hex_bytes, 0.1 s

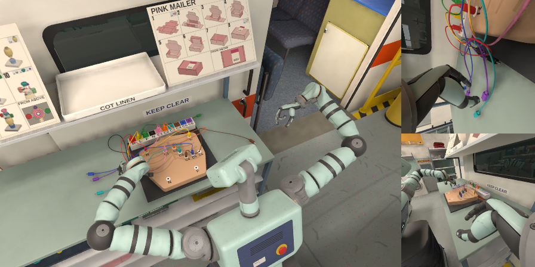R 360 897 811, -28 64 -71, -93 0 36, 16, tips 13 19 104, 13 59 105, 5 37 62. L -380 1039 623, -47 85 -23, 44 0 -90, 16, tips 13 -19 104, 13 -60 105, 5 -37 62. Base. Camera 1096, -1 76 65, 100 2 0

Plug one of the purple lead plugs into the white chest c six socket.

800800800800800800CC38008008008008008008008008007FE803808800800800CC1800800800800800800800800800800800800
